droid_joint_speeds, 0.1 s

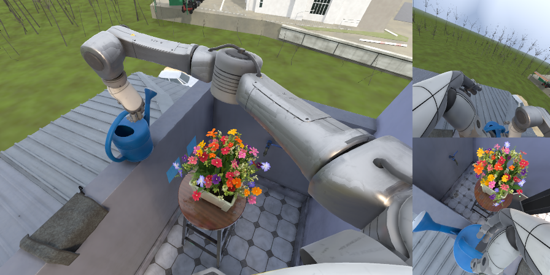R joints 86 15 -63 54 -108 91 10, 715 102 1175, 55 39 -74, -49 -56 -67, 42, tips 14 22 134, 25 80 136, 6 79 135, -11 80 131. L joints -17 122 71 139 -93 81 -30, 417 222 1489, 67 -47 -57, -56 -83 2, 104, tips 9 10 133, 25 -112 135, 7 -113 135, -11 -113 131. Torso joints 900. Head -17 48. Camera 131 -20 1597, 64 -19 -75, -29 -96 0

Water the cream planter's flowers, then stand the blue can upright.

[-0.01, -0.06, -0.01, -0.08, -0.02, -0.04, -0.03, 0.60, 0.000, 0.000, 0.000, 0.000, 0.000, 0.000, 0.000, 0.000, 0.000, 0.000, 0.000, 0.000, 0.00, 0.00, 0.00, 0.00, 0.00, 0.00, 0.00, 0.00, 0.000, 0.000, 0.000, 0.000, 0.000, 0.000, 0.000, 0.000, 0.000, 0.000, 0.000, 0.000, 0.000, 0.00, 0.00]
